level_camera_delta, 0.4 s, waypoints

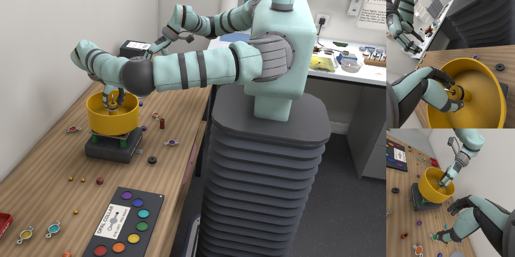R -90 569 1200, 0 100 0, -91 0 -42, 50, tips 13 8 105, 20 71 105, 5 70 105. L -222 633 1042, -7 99 -10, -62 -13 -77, 37, tips 13 -14 104, 20 -64 105, 5 -64 105. Base. Camera 822, 4 57 82, 100 -7 0

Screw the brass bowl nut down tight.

R500500500500500500499t500500500i500500500m500500500 L500500499500396502501t500500500i500499500m500500500 B500500500
